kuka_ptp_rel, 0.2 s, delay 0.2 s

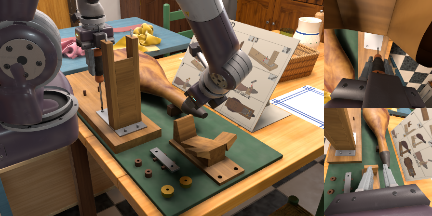R joints 18 11 71 69 68 53 10, 450 -140 923, 24 70 -67, 94 -1 33, 30. L joints -14 3 34 124 0 20 -78, 303 127 951, -1 0 -100, -100 3 1, 30. Torso joints 729. Base. Camera -29 -690 1310, 49 72 -50, 82 -57 -1

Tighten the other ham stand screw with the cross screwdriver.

L: PTP_REL {A1 -0.22, A2 -0.01, A3 -0.01, A4 0.10, A5 -1.08, A6 0.03, A7 -24.33}
L: GRIP(0.0)
